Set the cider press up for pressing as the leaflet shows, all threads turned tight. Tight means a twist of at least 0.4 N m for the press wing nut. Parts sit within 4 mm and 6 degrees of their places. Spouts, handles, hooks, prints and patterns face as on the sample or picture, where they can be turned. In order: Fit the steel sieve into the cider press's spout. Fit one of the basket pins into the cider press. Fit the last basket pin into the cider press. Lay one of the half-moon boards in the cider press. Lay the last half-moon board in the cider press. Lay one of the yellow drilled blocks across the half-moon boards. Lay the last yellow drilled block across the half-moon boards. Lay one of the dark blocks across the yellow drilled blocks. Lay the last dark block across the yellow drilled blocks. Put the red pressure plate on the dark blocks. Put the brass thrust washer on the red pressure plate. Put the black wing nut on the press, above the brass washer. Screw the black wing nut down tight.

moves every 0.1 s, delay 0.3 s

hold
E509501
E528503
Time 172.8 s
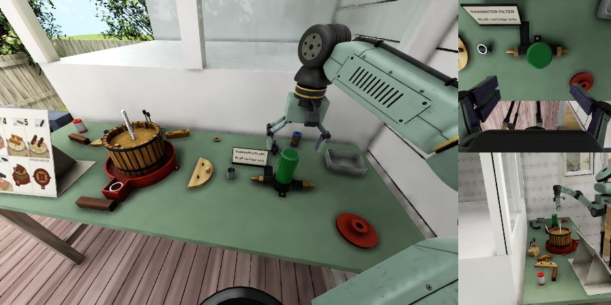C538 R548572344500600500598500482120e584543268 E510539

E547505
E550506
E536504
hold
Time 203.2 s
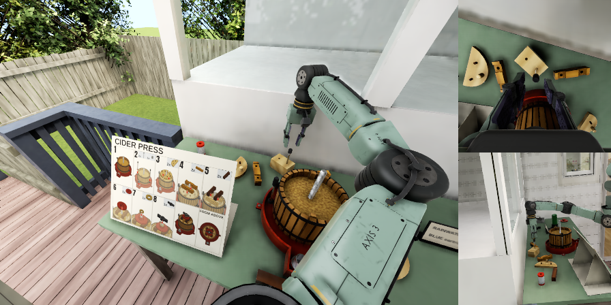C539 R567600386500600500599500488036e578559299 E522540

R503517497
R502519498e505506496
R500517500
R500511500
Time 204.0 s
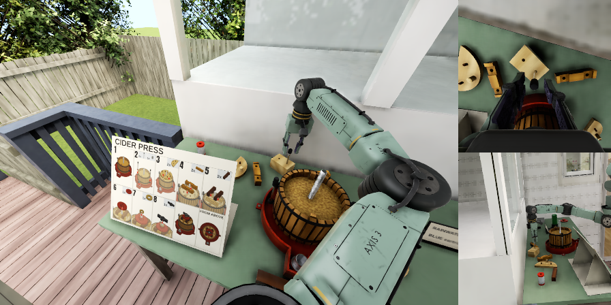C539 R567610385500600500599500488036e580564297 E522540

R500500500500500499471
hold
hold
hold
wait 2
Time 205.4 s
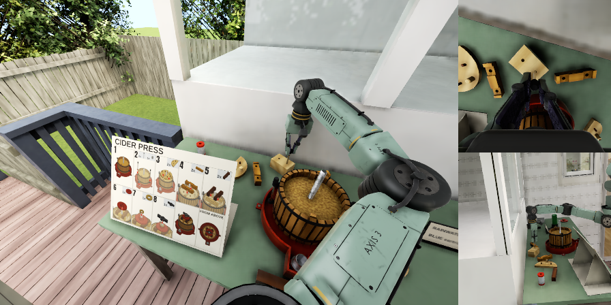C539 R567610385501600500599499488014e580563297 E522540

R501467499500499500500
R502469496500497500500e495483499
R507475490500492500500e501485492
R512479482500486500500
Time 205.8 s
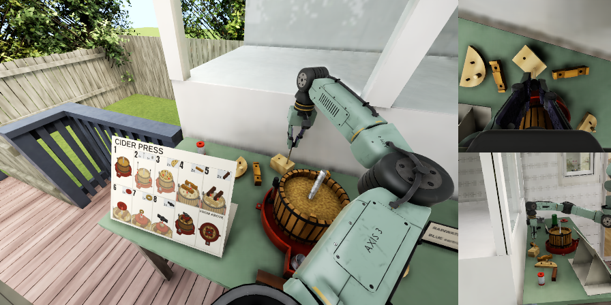C539 R567599385500600500599500488014e579560298 E522540

R515484477500483501500
R517486475499481501500
R518487473499481500500
R518488473499481500500
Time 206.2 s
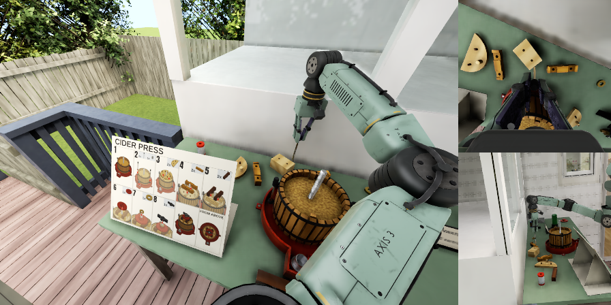C539 R571589380500600501600500503014e579554295 E522540

R518489472499481500500e510491474
R518489473500481501500e508485471
R518489472500480500500e508487472
R518489472499480500500e508494475
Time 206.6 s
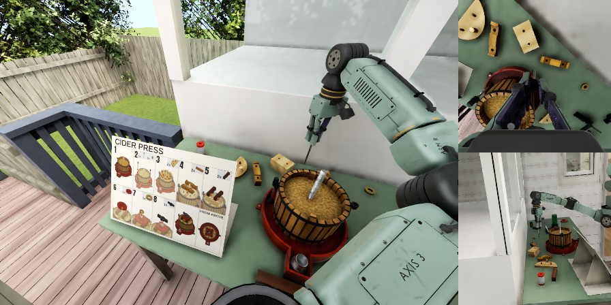C539 R578584369500600500595500531014e585553285 E522540

R518489472499480500500e508499477
R517489472499481501500e507500477
R516489470499481500500e505495474
R514489470500481500500e502487471
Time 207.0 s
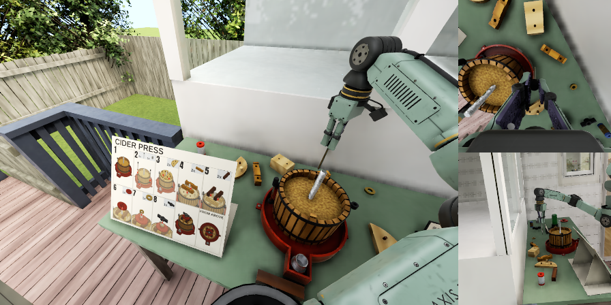C539 R586579357500600500582500557014e589549273 E522540

R512488470500481500500e502490471
R511488468499480500500e503496473
R507489468499480500500e504501475
R504490468499481500500e501496472
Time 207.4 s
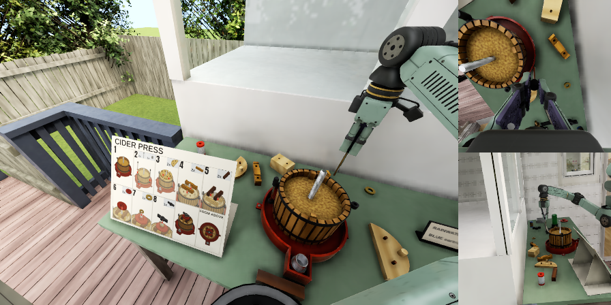C539 R593573342500600500560500580014e591545259 E522540

R498490468499481500500e497489469
R493491468499481501500e497492470
R490493469499481501500e499499473
R490496472499483500500e498499475
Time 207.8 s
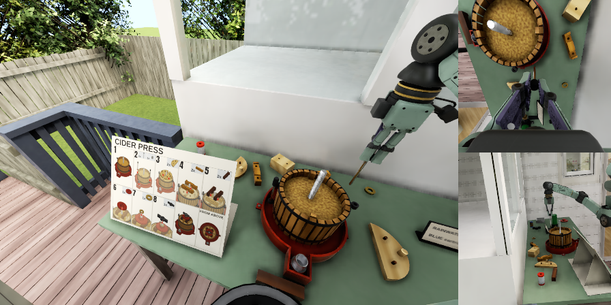C539 R595570330500600499539501592014e592545250 E522540

R492500480499490500500e496495479
R495504487500496501500e495493483
R498504494500499501500e497496491
hold
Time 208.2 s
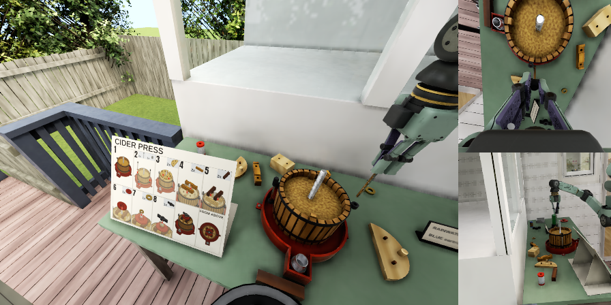C539 R591567318501600499513501599014e591543238 E522540

hold
R500503501
R500506501
R500509501
R500509500
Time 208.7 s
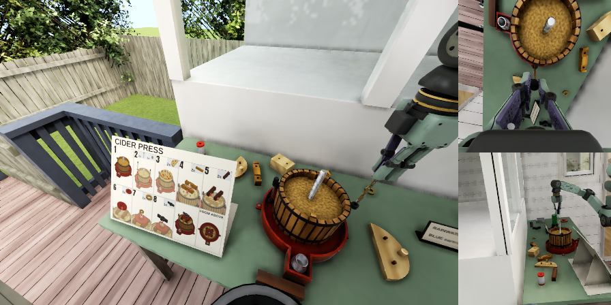C539 R590568316500600498512502599014e590541233 E522540

R500510500
R500512500
R500517500
R500523500e503509495
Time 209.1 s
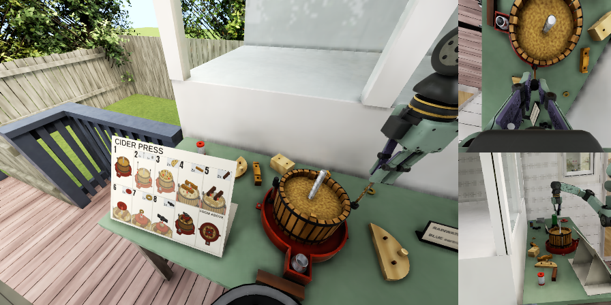C539 R590571316500600498512502599014e590543233 E522540

R500526500e504512494
R500527500e504513495
R500528500e504513495
R500527500e504513495
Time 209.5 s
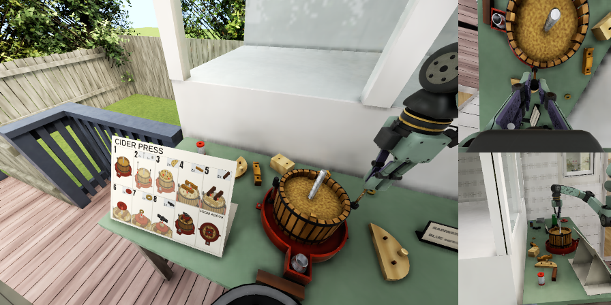C539 R590579316500600498512502599014e592547231 E522540

R500526500e504513496
R500523500e503512497
R500517500e502509497
R500511500e501505497
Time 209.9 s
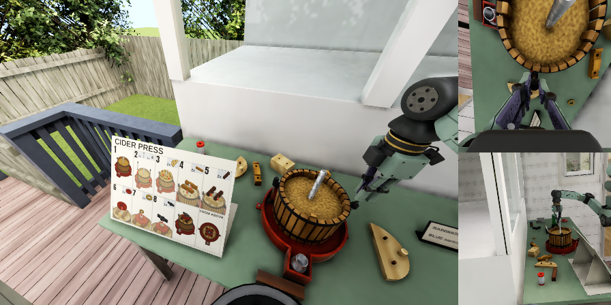C539 R590592316500600498512502599014e594554229 E522540

hold
hold
hold
R500502500500500500516
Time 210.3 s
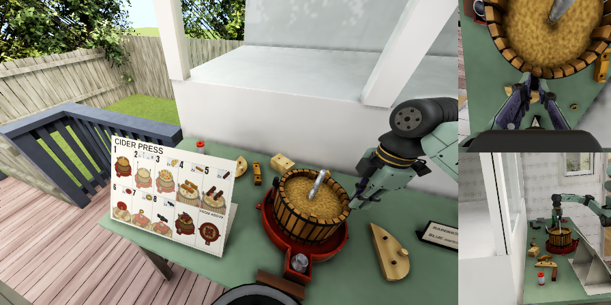C539 R590598316500600499512501599014e594556228 E522540

hold
hold
hold
hold
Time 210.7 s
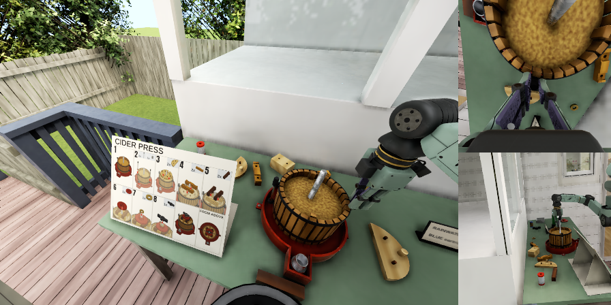C539 R590598316500600499512501599016e594556228 E522540

hold
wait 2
R499496501
R500490500
R503485498
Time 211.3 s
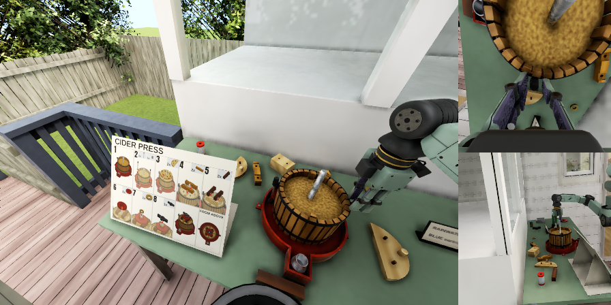C539 R590598316500600499512501599029e594556228 E522540

R509485495
R519494491
R527505487500500500504e497499486
R536515482e497504481
